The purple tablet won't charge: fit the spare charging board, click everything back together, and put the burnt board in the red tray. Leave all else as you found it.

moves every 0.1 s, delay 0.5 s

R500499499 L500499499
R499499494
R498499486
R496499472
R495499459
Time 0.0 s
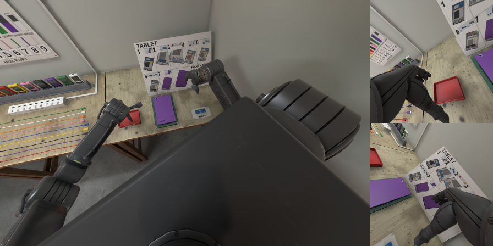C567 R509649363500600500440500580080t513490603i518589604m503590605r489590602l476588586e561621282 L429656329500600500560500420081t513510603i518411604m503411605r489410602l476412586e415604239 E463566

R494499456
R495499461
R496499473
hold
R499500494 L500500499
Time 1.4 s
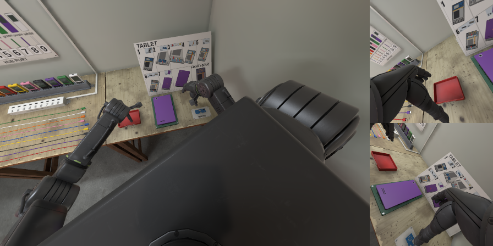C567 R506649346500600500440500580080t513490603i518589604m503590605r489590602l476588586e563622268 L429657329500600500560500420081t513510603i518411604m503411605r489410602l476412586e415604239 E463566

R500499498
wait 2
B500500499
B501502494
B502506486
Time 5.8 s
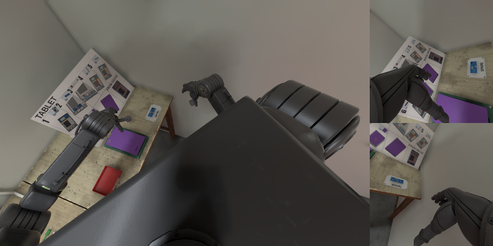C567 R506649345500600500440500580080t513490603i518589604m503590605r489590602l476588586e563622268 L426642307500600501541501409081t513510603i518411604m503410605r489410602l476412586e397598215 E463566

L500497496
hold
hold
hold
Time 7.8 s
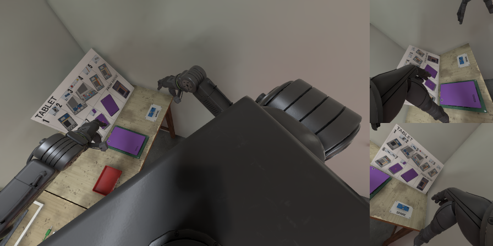C567 R472634340484599506414483548080t513490603i518589604m503590605r489590602l476588586e558620289 L424631290500600500524500403081t513510603i518411604m503410605r489410602l476412586e389589202 E463566

R515512475499476487500e505451547
R522513486498482487500e507456536
R522512493497488489500e507464526
R518508497498493492500e505475517
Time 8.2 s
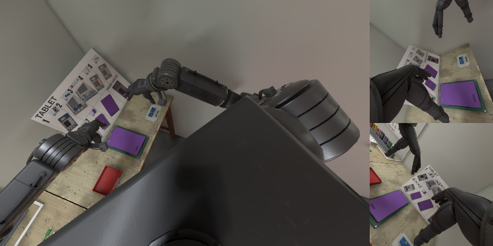C567 R455625323483598504402483499080t513490603i518589604m503590605r489590602l476588586e556607314 L424631290500600500524500403081t513510603i518411604m503410605r489410602l476412586e390589202 E463566

R511505499e503485509
R506502499
hold
hold
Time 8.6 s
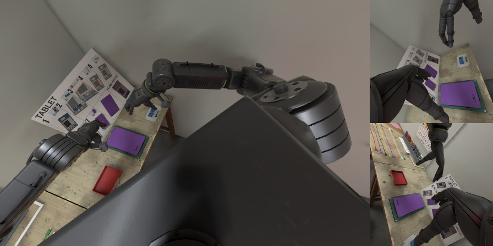C567 R459629316495600502403495477080t513490603i518589604m503590605r489590602l476588586e557596325 L424631290500600500524500403081t513510603i518411604m503410605r489410602l476412586e390589202 E463566

hold
hold
hold
hold
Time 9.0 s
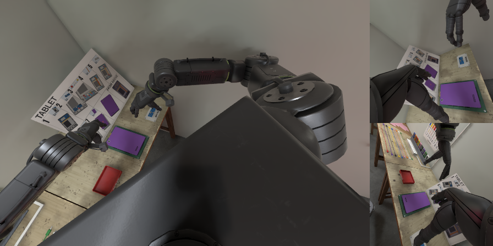C567 R463631316500600500404500473080t513490603i518589604m503590605r489590602l476588586e559589329 L424631290500600500524500403081t513510603i518411604m503410605r489410602l476412586e390589202 E463566

R501499499
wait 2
E504499
E522495
E553488
E587480
E614473
E628470
E626470
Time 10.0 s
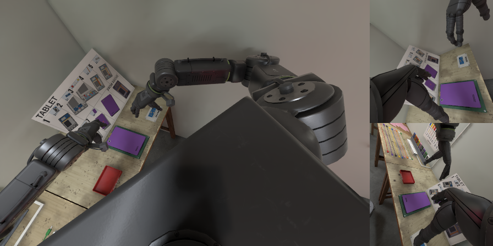C567 R464631316500600500403500474080t513490603i518589604m503590605r489590602l476588586e560589328 L424631290500600500523500403081t513510603i518411604m503410605r489410602l476412586e389589203 E464566

E608475
E577482
hold
hold
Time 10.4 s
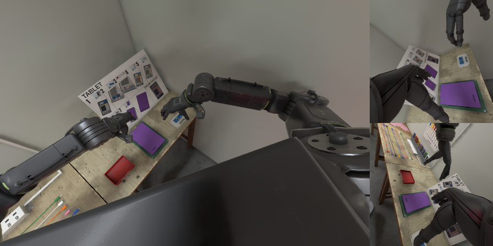C562 R497633322500600500401500512080t513490603i518589604m503590605r489590602l476588586e591591298 L451632312500600500486500401081t513510603i518411604m503410605r489410602l476412586e386591244 E485561

hold
hold
hold
hold
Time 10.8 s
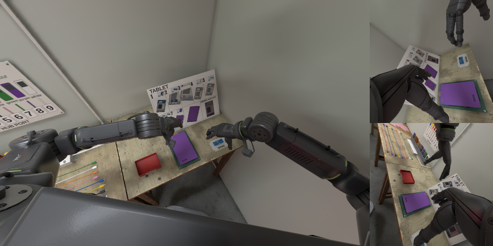C556 R537635313500600500415500553080t513490603i518589604m503590605r489590602l476588586e611593251 L491635324500600500444500417081t513510603i518411604m503410605r489410602l476412586e403593290 E511555

hold
R500501499 L500501499
R500505499e500506501 L500505499e501506501
R500512499e500513501 L500512499e501513501
R500520499e500521501 L500520499e500521501
R500527499e499526500 L500527499e500526500
R500532499e499529500 L500532499e500529499
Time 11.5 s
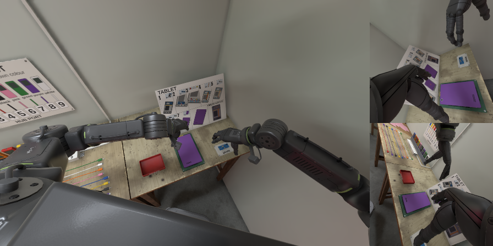C555 R540635311500600500417500556080t513490603i518589604m503590605r489590602l476588586e612593246 L495635324500600500441500419081t513510603i518411604m503410605r489410602l476412586e406593293 E513554

R499532499e499530500 L500532499e500530499
R499529499e499529500 L500529499e500529499
R500527499e499528500 L500527499e500527500
R500525499e500526501 L500525499e500526500
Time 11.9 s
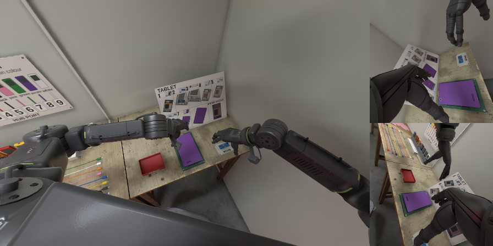C555 R540635311500600500417500556080t513490603i518589604m503590605r489590602l476588586e612592247 L495635324500600500441500419081t513510603i518411604m503410605r489410602l476412586e406592294 E513554

R500525499e500526501 L500525499e500526500
R500525499e500526501 L500525499e500526500
R500525499e500526501 L499525499e500526500
R500525499e500526501 L499525499e500526500
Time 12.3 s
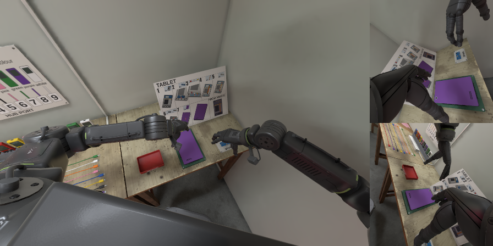C555 R540636311500600500417500556080t513490603i518589604m503590605r489590602l476588586e612592246 L495636324500600500441500419081t513510603i518411604m503410605r489410602l476412586e406593293 E513554

R500526499e500527501 L499526499e500526500
R499526498e500527501 L500526499e500527501
R499525498e500527501 L500525499e500527501
R500520499e501525502 L500520499e500525502
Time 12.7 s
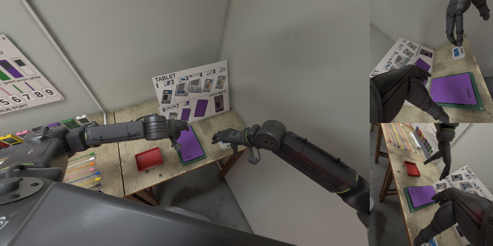C555 R540636311500600500417500556080t513490603i518589604m503590605r489590602l476588586e612593246 L495636324500600500441500419081t513510603i518411604m503410605r489410602l476412586e406594293 E513554

R500513499e500518502 L500513499e500518502
hold
hold
hold
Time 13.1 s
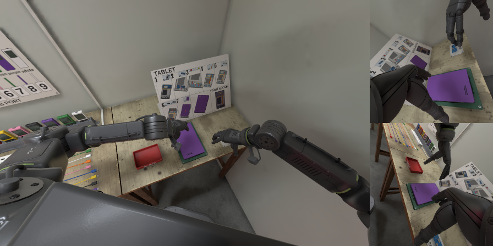C555 R540636311500600500417500556080t513490603i518589604m503590605r489590602l476588586e612592246 L495636324500600500441500419081t513510603i518411604m503410605r489410602l476412586e406593293 E513554

hold
Lt500501500i500499500
Lt500506498i500493497m500496498r500498499
Lt499513493i500486492m500490494r500493496l500496497
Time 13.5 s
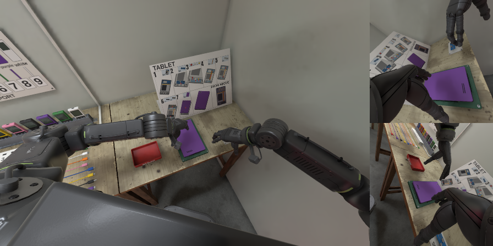C555 R540634311500600500417500556080t513490603i518589604m503590605r489590602l476588586e612593247 L495634324500600500441500419081t513510603i518411604m503410605r489410602l476412586e406593294 E513554

Lt500517489i500482488m500484490r500489493l499492495
Lt499515489i500485488m500484489r500482488l498486488
Lt499509492m500489492r500486490l498485486
Li500495494m500493494r500491493
Lt499502498m500497497r500496496
Ll499498497
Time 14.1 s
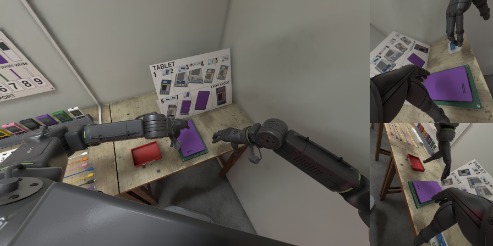C555 R540635311500600500417500556080t513490603i518589604m503590605r489590602l476588586e612593247 L495635324500600500441500419081t512519600i518403601m503404602r489406600l477411585e406593294 E513554

Rm500499500 Lt502501499r500499499
Ri498500500m500487500r500493501l500499501 Lt502500499
Ri497500500m500460488r500468497l501483506 Lt501500499
Ri496500500m501453471r501447476l505456499 Lt500500499
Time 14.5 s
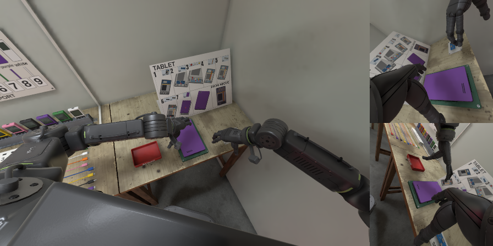C555 R540635311500600500417500556080t513490603i518589604m503590605r489590602l476588586e612593247 L495635324500600500441500419081t511531590i518390590m503389591r489390588l474396571e406593294 E513554

Ri497500500m502463460r502454458l506447476
Rm502484468r502475461l504463460
Ri499500500r500496477l501487466
Rr500499493l500501485
Rr500500495l500501495
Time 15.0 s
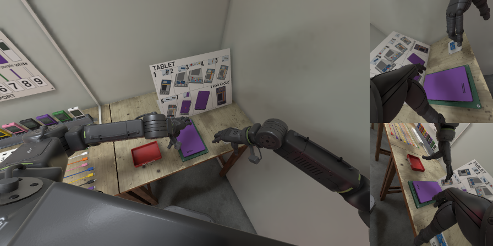C555 R540635311500600500417500556074t513490603i516589604m503563601r489570602l477578590e612593247 L495635324500600500441500419081t512531589i518390590m503389591r489389588l474396572e406593294 E513554

R498501499501499500500t500505501i500495501 L501500499500502500500t500498503i500501501r500504503l501501501
R496502499502496500500 L503502499500504500500t500493505i500505503m500502501
R492505498505492500500t500505501 L506506500500508500500t500498502i500503502m500502502r500502502
R488507498508488499500t500503501i500497501 L510509501500513500500t500495503i500504502m500502501r500501501
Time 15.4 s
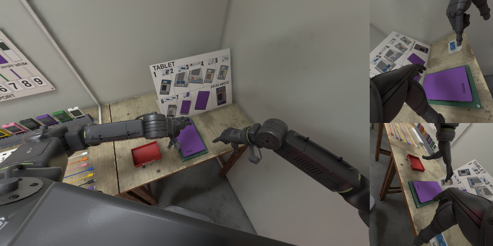C555 R540635311500600500417500556061t513489603i513589604m505537563r491534559l482533552e612593247 L495635324500600500441500419081t512531588i518390590m503389591r489389588l474396572e406593294 E513554

R485509497510485499500t500512502i500488502m500500499r500500498l501500499 L513512501500517500500t500485509i500509505m500505502
R483510497512483499500t500502500i500498500r500500499l501500500 L514514501500520500500t500500501i500499500m500500501
R482511497512482499500t500509501i500491501l501500499 L515514501500521499500t500492505i500505503m500504502
R481512497512482499500t501521499i501479499m500500498r500501498l500500498 L515514502500521499500t500509495i500496498m500500501
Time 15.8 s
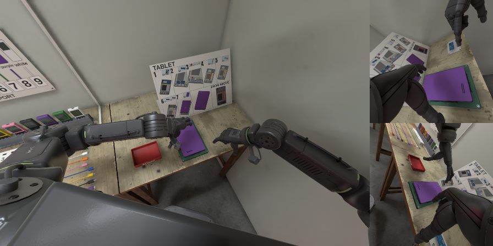C555 R539635311500600501416499554054t513494604i513584605m505537563r491534556l482533550e612593247 L495635324500600500439500421081t512528592i518393592m503390591r489392590l475398574e406593294 E513554

R481512497512482498500t500497499i500503499m500500501r500500501l500500501 L516514502500521499500m500500501
R481512497513482498500r500500501l500500501 L515514502500521500500i500496498
R481511497513481499500i499516499 L513513501500518500500
R482511497513481499500 L511509501500514500500
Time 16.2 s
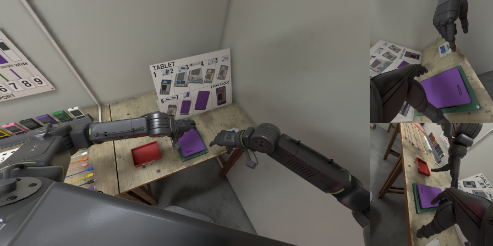C555 R535638311500599513408495539044t513501606i513577606m505537562r492534555l482533550e611595247 L500639325499600500425499434081t512521597i518397594m503393593r489392590l475399575e408593295 E513554

R482512497512481499500 L507506500500509499500
R482512497512482499500 L504503500500505499500
R482512497512482499500 L501501499
R482512497513482499500
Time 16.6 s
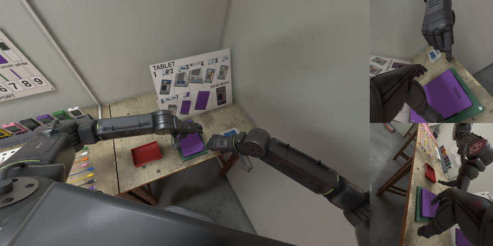C555 R527643311497596528401493515045t513500605i513579606m505537563r492534555l482533550e608598249 L505645326499600500410499456081t512527593i518394593m503393594r489392590l475398574e412593299 E513554

R482512497512481499500
R483511497512482498500
R485510498511484498500
R487508498509487499500
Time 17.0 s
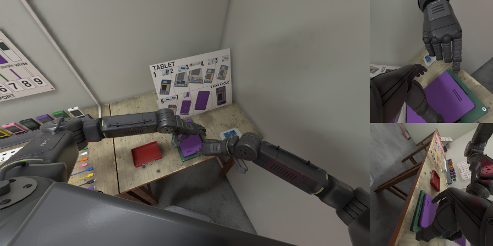C555 R522646311492592539400493495049t513497604i513581606m505537563r492534556l482533550e606599250 L507647326500600500407500464081t512528593i518394593m503393594r489392590l475398574e413593300 E513554

R492505498506491500500
R495502498
hold
hold
